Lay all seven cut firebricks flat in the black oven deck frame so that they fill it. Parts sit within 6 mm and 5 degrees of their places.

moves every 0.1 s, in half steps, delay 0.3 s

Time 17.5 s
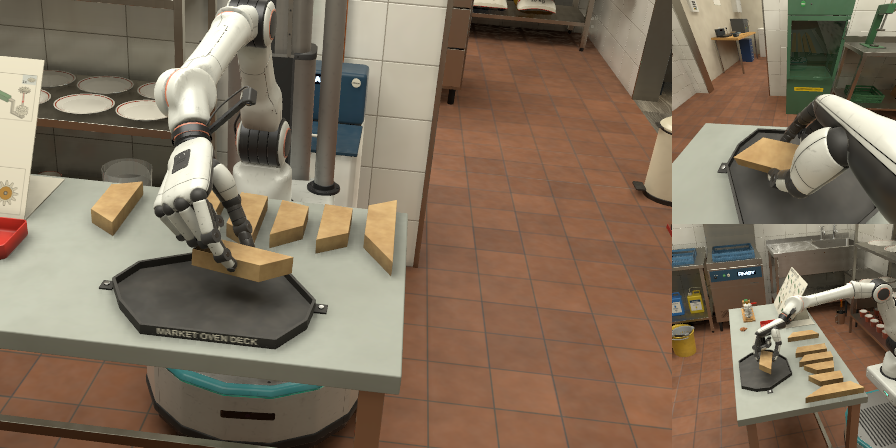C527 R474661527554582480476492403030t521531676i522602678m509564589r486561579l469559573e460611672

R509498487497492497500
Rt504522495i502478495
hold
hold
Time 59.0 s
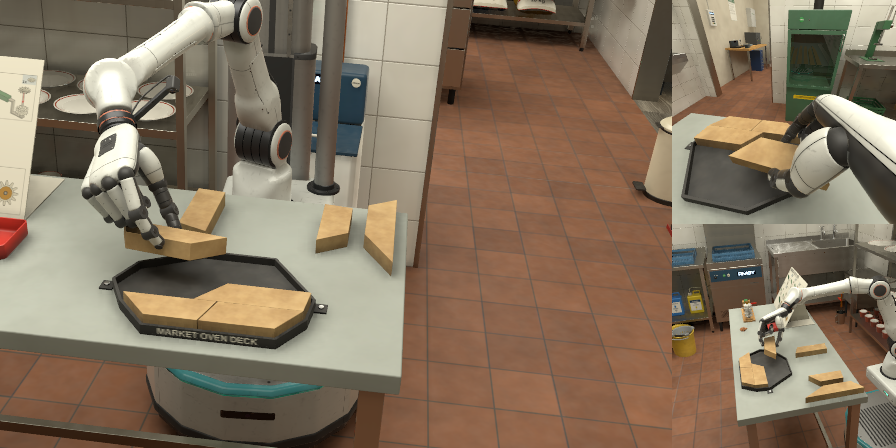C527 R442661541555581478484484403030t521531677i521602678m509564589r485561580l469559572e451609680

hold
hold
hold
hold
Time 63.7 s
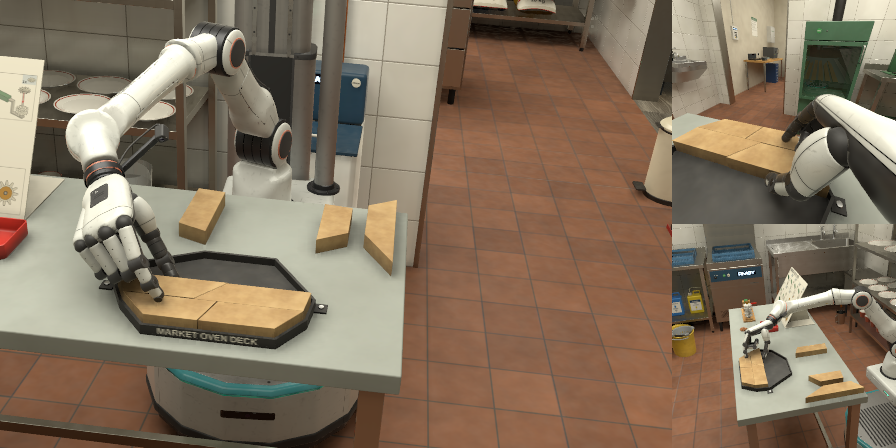C527 R444672522556578474491474404041t522523677i521610679m509562605r486557593l470555584e446620664

R503464503500502500500t500506499
R512448513500508500500t501507499
R525442526502516499500
R540454543504524501500t500499500
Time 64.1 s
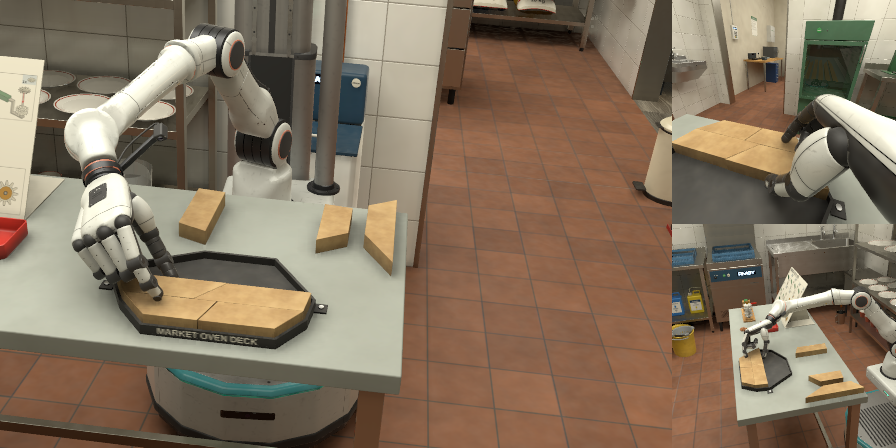C527 R444670521556578474491474404041t521522677i522607678m509562605r486557594l470555585e446619665

R552474557504530501500
R557488562504534501500
R555496560506534500500
R546498550506528500500
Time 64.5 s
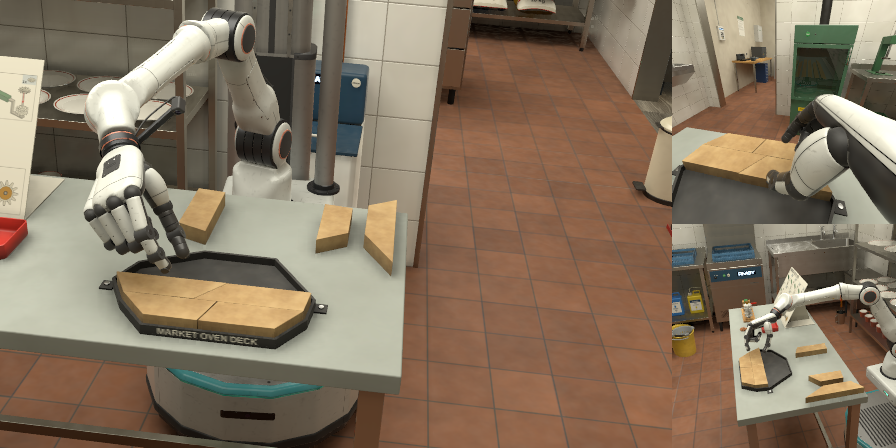C527 R450660527553578467477476406036t521527676i522607678m509562605r486557594l470555585e455608680

R540498541506522500500
R537500538506520500500
R532500535504518499500
R529498532504516499500
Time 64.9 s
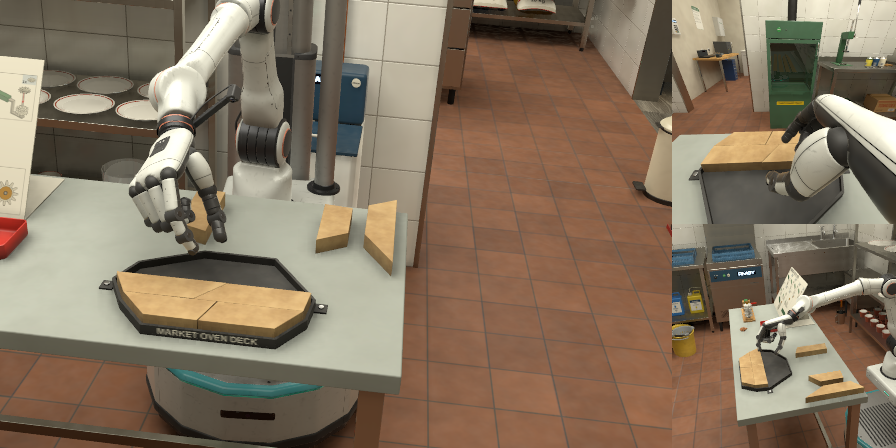C527 R460659538545579458455480413037t521526676i522607678m509562605r486557594l470555585e464602697

R528498530504516499500
R528500530504516501500
R528500530504516499500
R531498531504518499500
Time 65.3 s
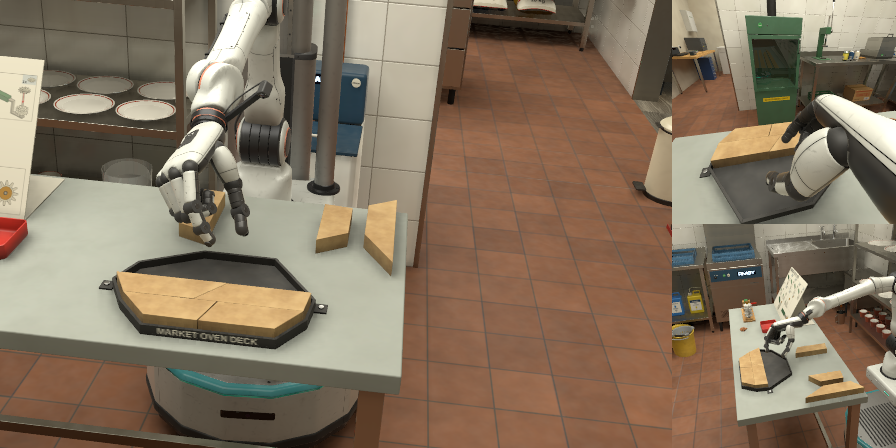C527 R467659545540579454442482420037t521526676i522607678m509562605r486557594l470555585e467600706

R533500533504518499500
R534498535504520499500
R542500543505526497500
R550500551505532497500
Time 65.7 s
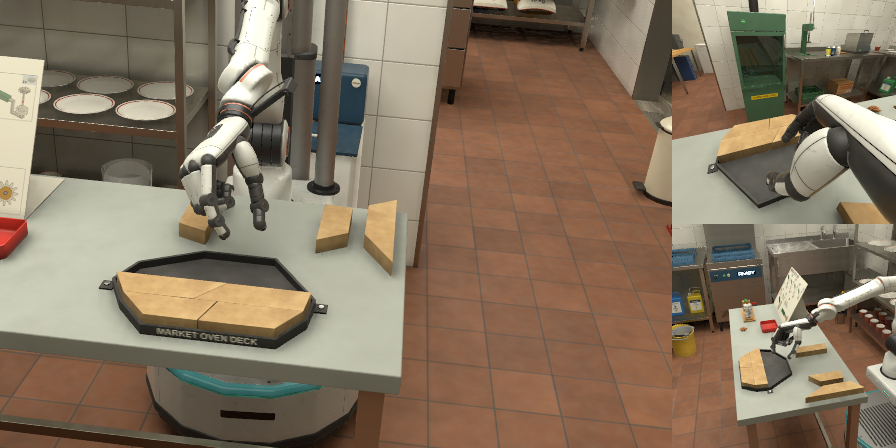C527 R473659552534580450432485428037t521526676i522607678m509562605r486557594l470555585e468599712

R556502556505534497500
R556504556505534497500
R556506556505534495500
R556508556505534495500
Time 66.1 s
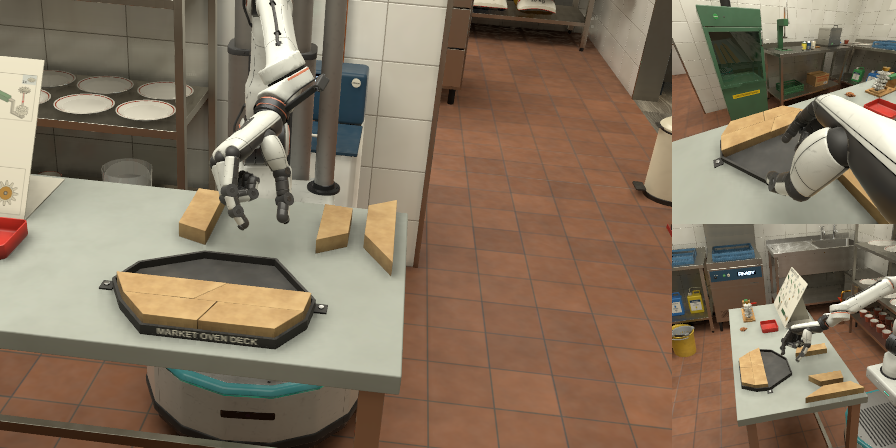C527 R482659561525580445418488445037t521526676i522607678m509562605r486557594l470555585e467599717

R556512556505534495500
R558516555505532495500
R558518555504532493500
R556520556504534493500
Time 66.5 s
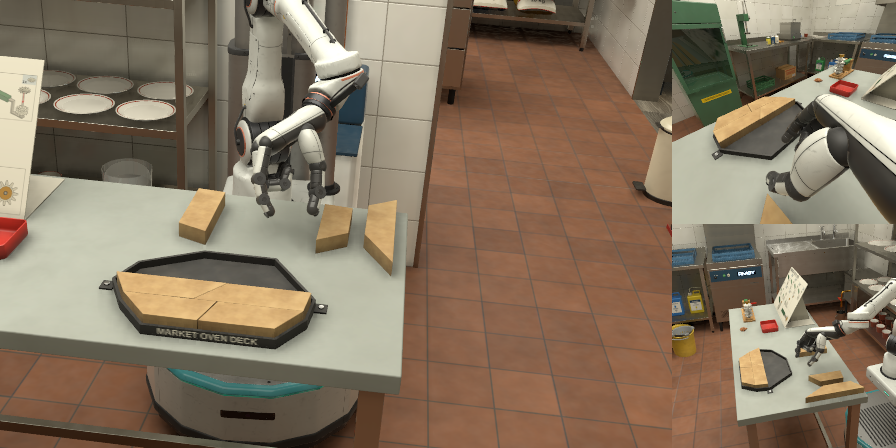C527 R494660573513580441405492469037t521526676i522607678m509562605r486557594l470555585e468599715

R550522551505532495500
R547522546505528495500
R536518534503520495500
R525514526503514497500
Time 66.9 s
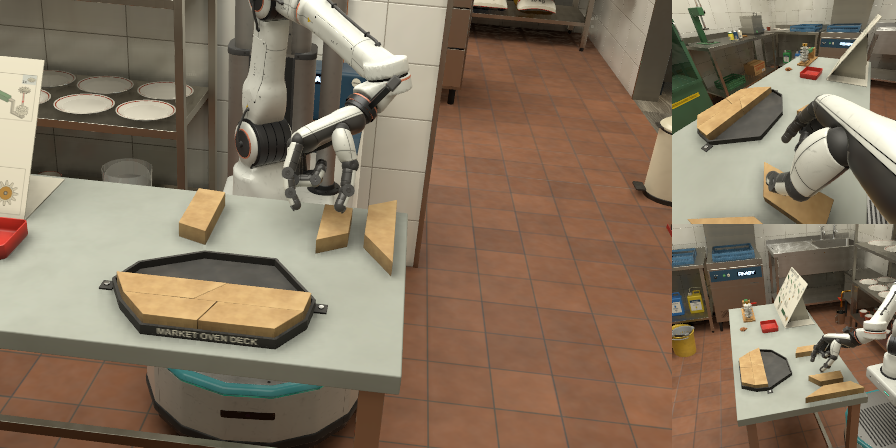C527 R506664585501580440400497494037t521526676i522607678m509562605r486557594l470555585e475600708

R512508515503508497500
hold
hold
hold
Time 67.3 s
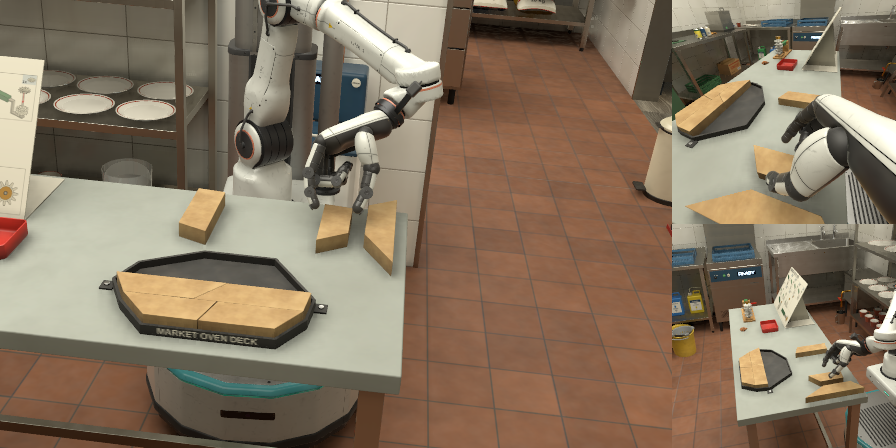C527 R513667592494580440400499508037t521526676i522607678m509562605r486557594l470555585e479601704

hold
R498500501
R496502501
R496502499
hold
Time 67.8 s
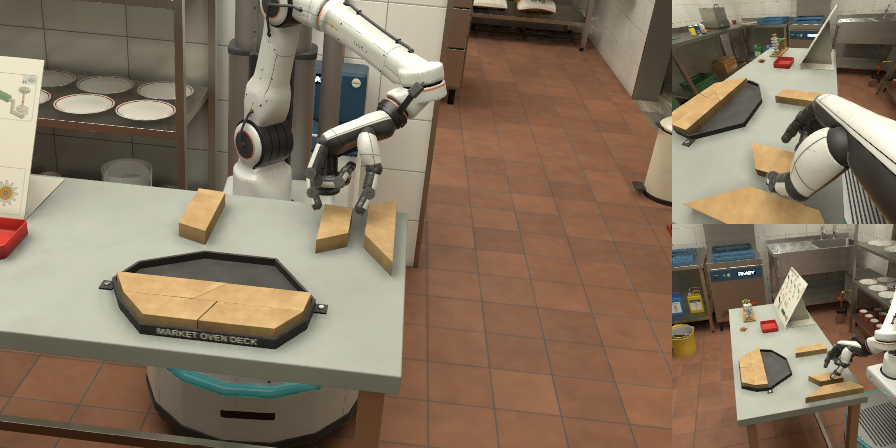C527 R513667592495581441400500509037t521526676i522607678m509562605r486557594l470555585e479601704

hold
hold
R497512503
R495526503
R495528503
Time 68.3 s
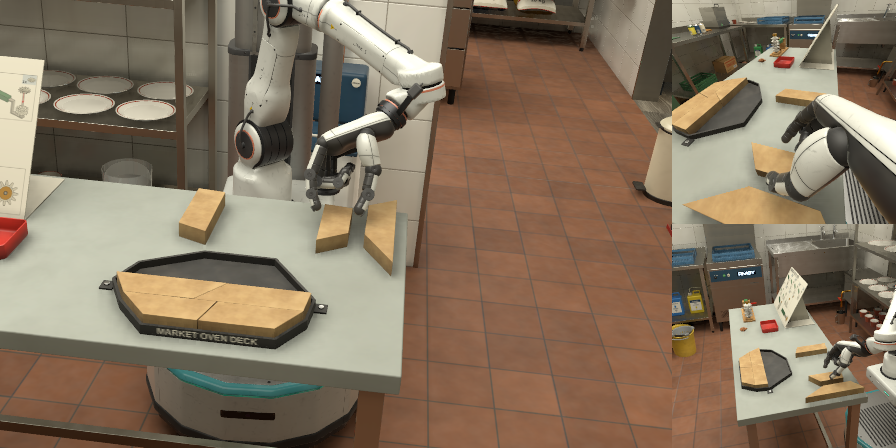C527 R513668592495581441400500509037t521526676i522607678m509562605r486557594l470555585e479601704

R496522501
R498518501
R498512501
R499506502
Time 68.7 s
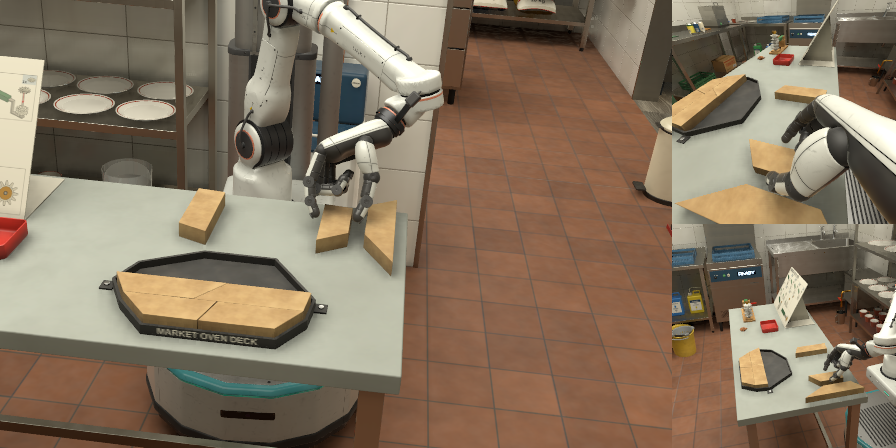C527 R512673592495581441400500509037t521526676i522607678m509562605r486557594l470555585e480601704

hold
hold
hold
hold
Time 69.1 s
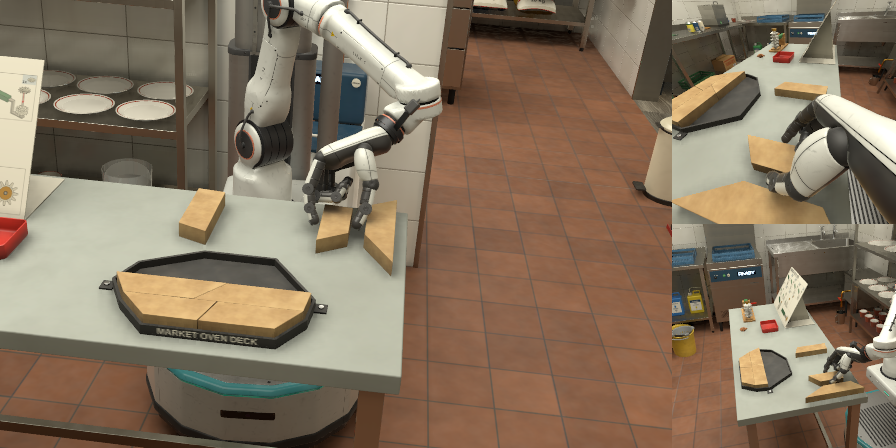C527 R512675592495581441400500509037t521526676i522607678m509562605r486557594l470555585e480601703

hold
R498496501
hold
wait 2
Rt500505500i500496500
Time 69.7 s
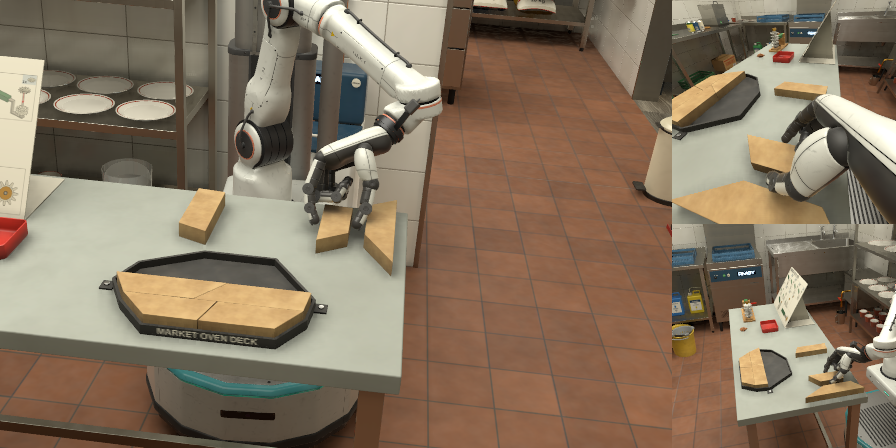C527 R512675592495581441400500509037t521526676i522607678m509562605r486557594l470555585e480601703

hold
Ri500496500
Rt500499500i500496500
Ri500501500
Rt501511499i501490499m500500498r500501498l500501498
Rt501524495i502478495m500500495r500500496l500500496
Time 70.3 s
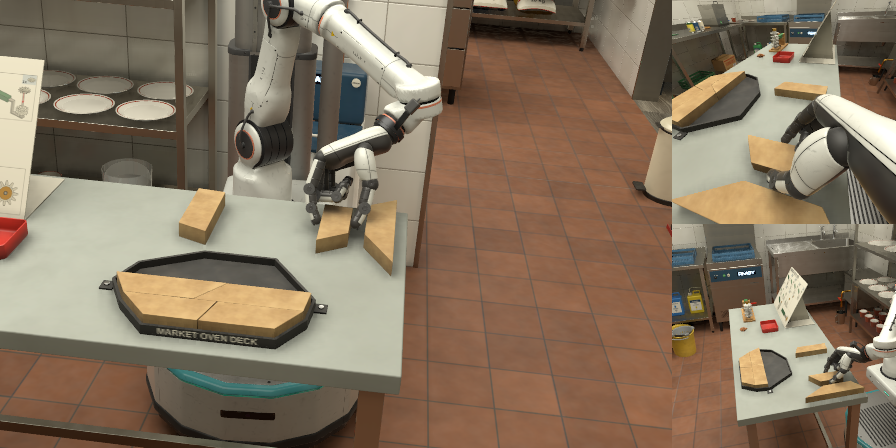C527 R512675592495581441400500509033t521528676i522604678m509562605r486557594l470555585e480601703

Rt503532492i504469492r500500496l501500496
Rm500500495r500500496l501501496
Rt503532492i504469491m500500496r500500496l501501496
Rt502532492m500500496r500501496
Rm500500496r500501496l500501497
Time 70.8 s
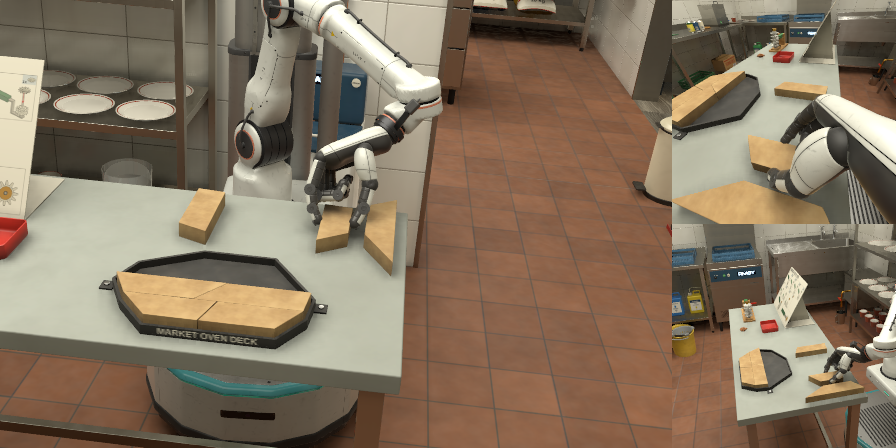C527 R512675592495581441400500509029t522531676i522601678m509562600r486557589l470556580e480601703

Rm500500496r500501496l500501497
Rm500500496r499501496l500501497
R496490501t502531492i503470492m500501496l500501497
R498476501r499502498
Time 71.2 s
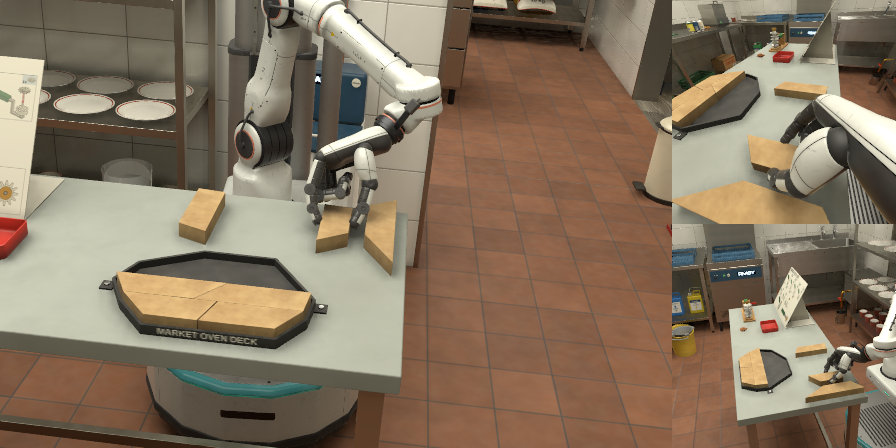C527 R512675592495581441400500509029t521532676i522601678m509562594r486558584l470557575e480601703

R498452499500498500500t504530492i504471492m500502498r500502498l500501499
R495432495500494500500t504529493i504472493
R486430487500486500500t504528493r500502499
R477448477501474502500
